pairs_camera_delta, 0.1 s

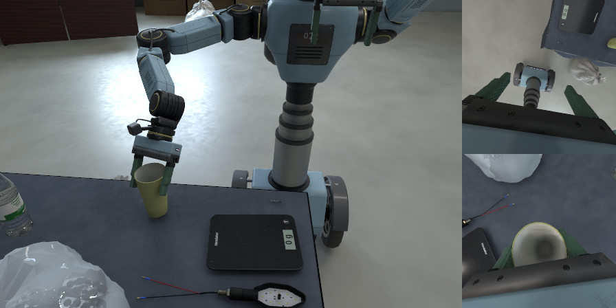R -207 82 798, -22 98 -1, -92 -20 33, 76. L 253 -265 734, 0 82 57, -99 -6 9, 110. Camera 625, 0 -82 -57

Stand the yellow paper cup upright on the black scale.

R: position x=+11 y=-28 z=-26 grip=-1 | L: position x=+0 y=+0 z=+0
